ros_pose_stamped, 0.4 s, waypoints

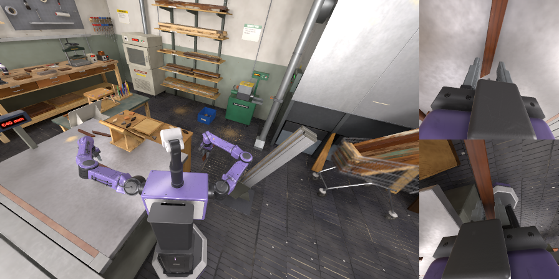R 501 -160 172, 0 0 -100, -43 -90 0, 24. L 405 725 109, 0 0 -100, -92 38 0, 37. Base. Camera -423 -107 1115, 77 -6 -64, 0 -100 10
right_pose: {position: {x: 0.5006, y: -0.1599, z: 0.1721}, orientation: {x: -0.975, y: 0.220, z: 0.000, w: 0.001}}
right_gripper: {position: 0.0245}
left_pose: {position: {x: 0.4054, y: 0.7249, z: 0.1090}, orientation: {x: 0.556, y: -0.831, z: 0.001, w: 0.002}}
left_gripper: {position: 0.0371}
base: {forward: 0.0000, left: 0.0000, turn_left: 0.000}

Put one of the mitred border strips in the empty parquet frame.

right_pose: {position: {x: 0.5005, y: -0.1602, z: 0.1723}, orientation: {x: -0.975, y: 0.220, z: 0.000, w: 0.001}}
right_gripper: {position: 0.0149}
left_pose: {position: {x: 0.4075, y: 0.7261, z: 0.0758}, orientation: {x: 0.555, y: -0.832, z: -0.003, w: -0.004}}
